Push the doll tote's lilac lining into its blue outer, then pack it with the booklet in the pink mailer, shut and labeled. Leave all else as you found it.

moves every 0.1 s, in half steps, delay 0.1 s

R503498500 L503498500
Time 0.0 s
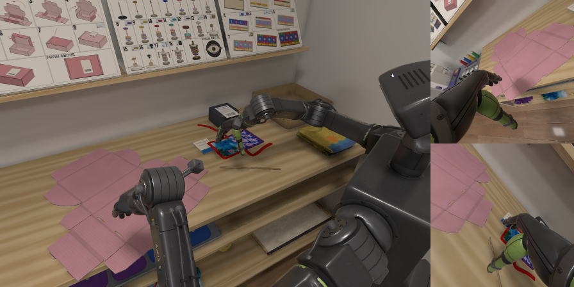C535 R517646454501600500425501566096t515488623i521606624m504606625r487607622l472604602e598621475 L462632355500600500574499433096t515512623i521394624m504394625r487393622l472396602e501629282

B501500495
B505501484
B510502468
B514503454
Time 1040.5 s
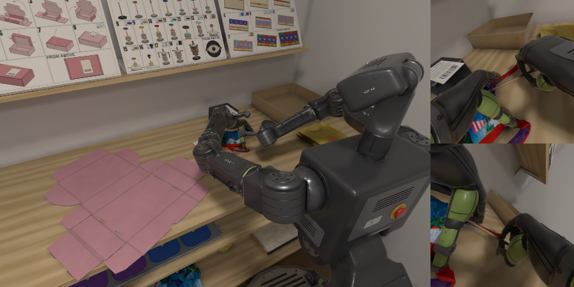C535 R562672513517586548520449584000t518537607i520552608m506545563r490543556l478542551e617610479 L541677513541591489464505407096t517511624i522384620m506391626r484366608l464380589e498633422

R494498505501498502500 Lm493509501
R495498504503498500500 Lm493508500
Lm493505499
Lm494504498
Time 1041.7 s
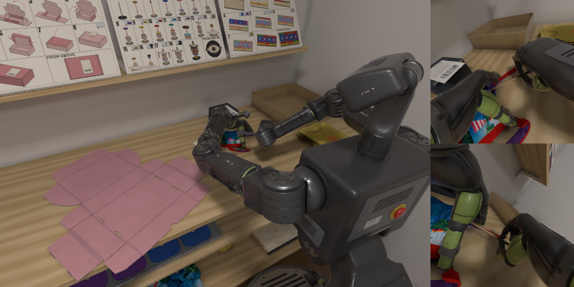C535 R561672514516586549519449584000t518537607i520552608m506545563r490543556l478542551e617610479 L541677512541591489464505407096t517510624i522384620m507391627r484366608l464380589e498633422

R526496491498498501500 Lm496504500
R531496487e524490506 Lm493502498
R532496486497500500500e522486505 Lm491499497
R532498489497500500500 Lm491500496
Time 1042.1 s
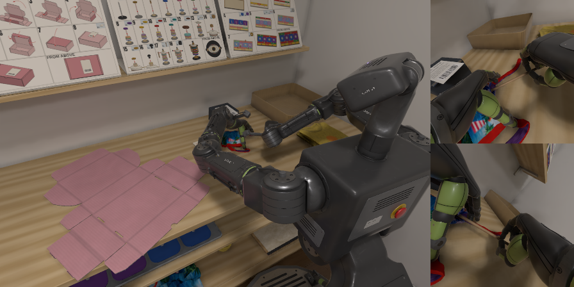C535 R567672511515586548519450584000t518537607i520552608m506545563r490543556l478542551e622608480 L542677512541591488463504407096t516510624i522384620m504390624r484366608l464380589e498633422

R532496489498500501500 Lm492500498
R532496489497498503500 Lm495502501
R534496487496498501500 Lm500504504
R537496488496498501500 Lm504507505
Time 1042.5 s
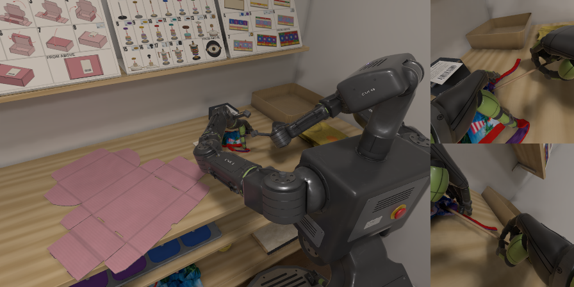C535 R574672509513587547518452586000t518537607i520552608m506545563r490543556l478542551e627607481 L542677512540591488463504407096t516510624i522384620m500389622r484366608l464380589e498633422

R538494489494496502500 Lm507507505
R542494491490496503500 Lm508508505
R542494491490496503500
R540496492490494503500e557482499 Lm500507502
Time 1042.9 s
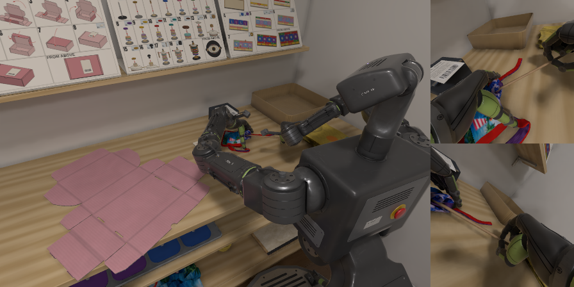C535 R582671507511590542517457589000t518537607i520552608m506545563r490543556l478542551e638606482 L541678512541591489464504407096t517510624i522384620m509391627r484366608l464380589e498634422

R539494496488492502500 Lm495506500
R535494502486490502500 Lm490502498
R532498504486490502500 Lm490499497
R525496505488492502500t499512495i503485487 Lm490499497
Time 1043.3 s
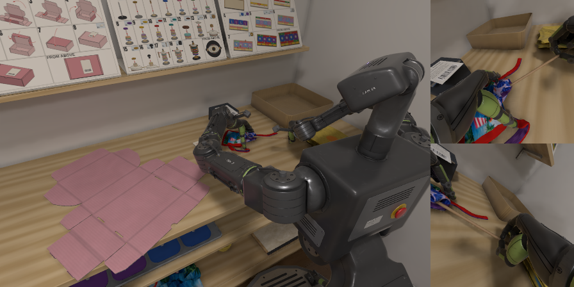C535 R591670506506594533511467594000t518537607i520552608m506545563r490543556l478542551e654602480 L542677512540591488463504407096t516510624i522384620m505390624r484366608l464380589e498633422

R515498503493494501500 Lm490501498
R506498500496498501500 Lm492502500
R500498500 Lm496504503
Lm500507505
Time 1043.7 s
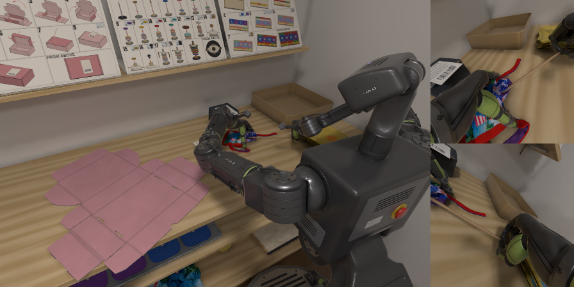C535 R593670507505596529509471595000t518537607i519552608m506545563r490543556l478542551e658601480 L542677512540591488463504407096t516510624i522384620m500389622r484366608l464380589e499633423

Lm504507505
Lm506508505
Lm506508504
Lm504509503
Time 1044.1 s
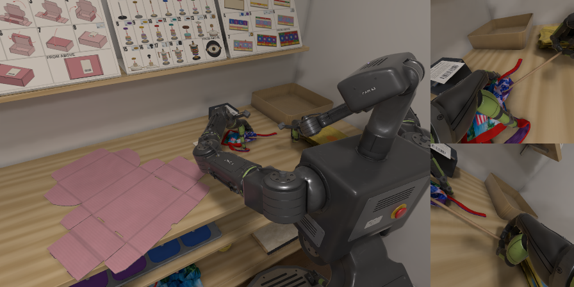C535 R593670507505596529509471595000t518537607i519552608m506545563r490543556l478542551e658601480 L541677512541591489464505407096t517510624i522384620m506390626r484366608l464380589e498633422

Lm500509501
Lm495505499
Lm491501498
Lm490500497
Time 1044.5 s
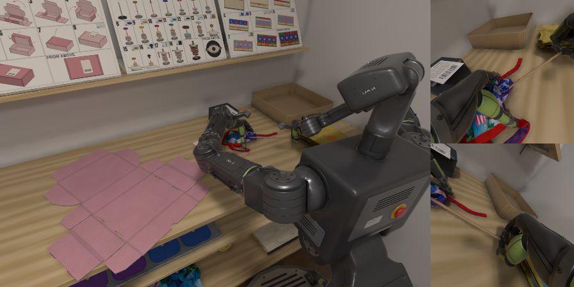C535 R593670507505596529509471595000t518537607i519552608m506545563r490543556l478542551e658601480 L542678512540591488463504407096t516510624i522384620m507391625r484366608l464380589e498633422

Lm490501497
Lm490502499
Lm493503502
Lm498506505
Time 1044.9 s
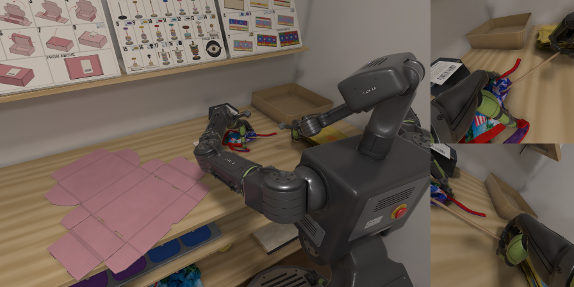C535 R593670507505596529509471595000t518537607i519552608m506545563r490543556l478542551e658601480 L542677512540591488463504407096t516510624i522384620m500389622r484366608l464380589e499633423

Lm502507505
R499498498 Lm505507505
R498496494502502499500 Lm507508505
R497494487 Lm506508503
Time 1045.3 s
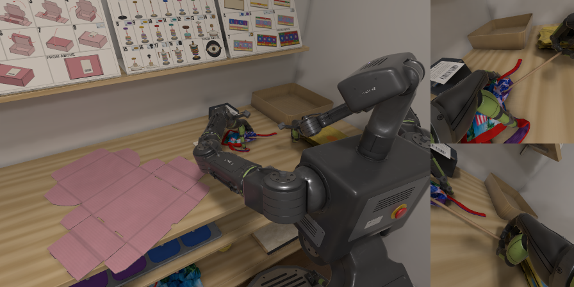C535 R593670507505596529509471595000t518537607i519552608m506545563r490543556l478542551e658601480 L541677512541591489464505407096t516510624i522384620m504390626r484366608l464380589e498633422

R496492483500504497500 Lm503507501
R493492480500506497500 Lm498503499
R490492479500506497500 Lm492499497
R490494482499506498500e473492502 Lm489497496
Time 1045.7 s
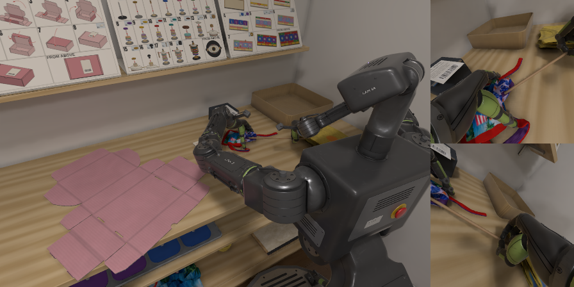C535 R591669502508595529513470595000t518537607i519552608m506545563r490543556l478542551e653601480 L542678512540591488463504407096t516510624i522384620m508390625r484366608l464380589e498633422

R490496485499506498500e473494502 Lm490498496
R490500488499506498500 Lm490500498
R487506490499504498500 Lm493503501
R485508494500504500500 Lm497507505
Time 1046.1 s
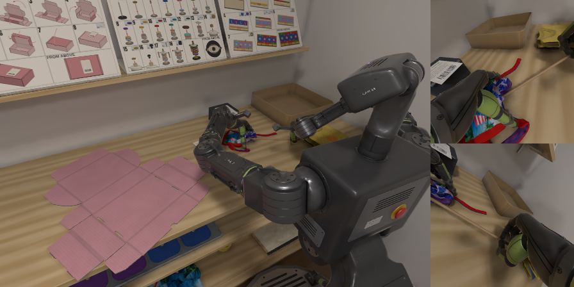C535 R590669500510596528516471594000t518537607i519552608m506545563r490543556l478542551e649600481 L542678512540591487463503407096t516510624i522384620m500387621r484366608l464380589e499633423

R483506499500504500500 Lm502507505
R484504500500504500500 Lm505507505
R483502501500504500500 Lm508508505
R484502503 Lm508509505
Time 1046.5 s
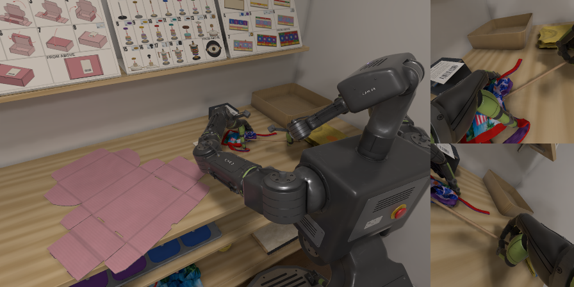C535 R586670500511596528519471594000t518537607i519552608m506545563r490543556l478542551e645602482 L541677512541591489464505407096t517510624i522384620m504389625r484366608l464380589e498633422

R484502503500502500500 Lm505510503
R483500504502504499500 Lm498510500
R483500504503504500500 Lm492503499
R483500504503502500500 Lm490499497
